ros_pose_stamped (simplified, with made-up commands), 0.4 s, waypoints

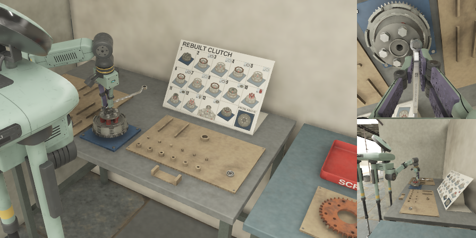R 571 119 120, 13 11 -99, 15 98 13, 10. Base. Camera -301 -855 856, 68 50 -53, 61 -79 3
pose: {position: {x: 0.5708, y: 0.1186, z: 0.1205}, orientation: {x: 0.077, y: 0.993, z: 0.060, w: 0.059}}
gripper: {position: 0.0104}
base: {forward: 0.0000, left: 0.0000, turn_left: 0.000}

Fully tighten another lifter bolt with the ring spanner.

pose: {position: {x: 0.5710, y: 0.1188, z: 0.1284}, orientation: {x: 0.053, y: 0.995, z: 0.059, w: 0.057}}
gripper: {position: 0.0000}
base: {forward: -0.0001, left: 0.0000, turn_left: 0.000}
